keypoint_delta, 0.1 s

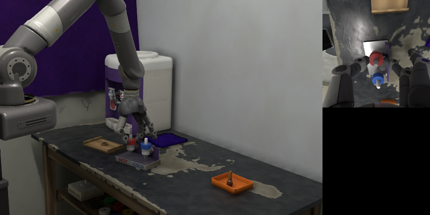R -108 541 1663, 0 100 0, 72 0 70, 33, tips 0 -29 175, 30 95 176, 0 27 177, -30 100 174. Base. Camera 635, 1 24 97, 100 -2 0

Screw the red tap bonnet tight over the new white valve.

R498500502509500513491500488t500528489i500500500m500457478r500500500 B500500500
